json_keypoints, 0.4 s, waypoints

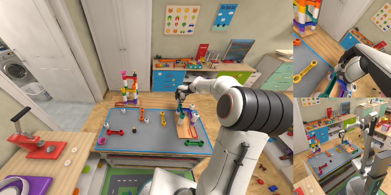R 717 118 1016, 0 0 -100, 89 45 0, 30, tips 21 41 176, 33 93 178, 9 92 177, -14 61 79, -31 59 72. Base. Camera 21 183 1633, 70 24 -68, 32 -95 0
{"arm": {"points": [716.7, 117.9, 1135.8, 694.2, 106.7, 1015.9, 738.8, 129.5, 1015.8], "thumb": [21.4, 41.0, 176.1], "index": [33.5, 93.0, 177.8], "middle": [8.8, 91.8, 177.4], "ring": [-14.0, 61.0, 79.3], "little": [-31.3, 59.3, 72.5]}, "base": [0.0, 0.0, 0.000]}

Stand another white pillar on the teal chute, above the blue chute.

{"arm": {"points": [723.4, 93.0, 1145.4, 707.3, 84.4, 1025.5, 738.9, 100.5, 1025.3], "thumb": [22.2, 50.9, 173.7], "index": [32.7, 87.5, 176.6], "middle": [8.7, 86.8, 175.7], "ring": [-14.2, 60.7, 79.2], "little": [-30.5, 58.8, 72.7]}, "base": [-0.1, -0.1, 0.000]}
